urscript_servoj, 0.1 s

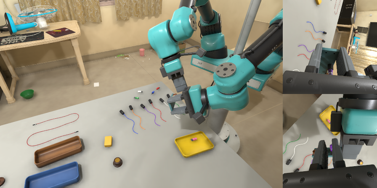R joints -23 58 58 13 61 -112, 743 86 214, -2 52 -85, 78 54 31, 13. L joints -1 52 71 60 40 -34, 802 102 171, 46 -77 -44, -4 -52 85, 33. Camera 1196 366 573, -54 -59 -60, -73 68 -1
servoj([-0.4019, 1.0148, 1.0204, 0.2242, 1.0585, -1.9572]) # right
rq_move(220) # right
servoj([-0.0141, 0.9104, 1.2317, 1.0540, 0.7029, -0.5950]) # left
rq_move(166) # left

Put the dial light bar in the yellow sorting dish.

servoj([-0.3824, 0.9549, 1.0255, 0.2192, 1.1160, -1.9629]) # right
servoj([-0.0222, 0.9141, 1.2157, 0.9513, 0.7105, -0.5327]) # left
rq_move(255) # left
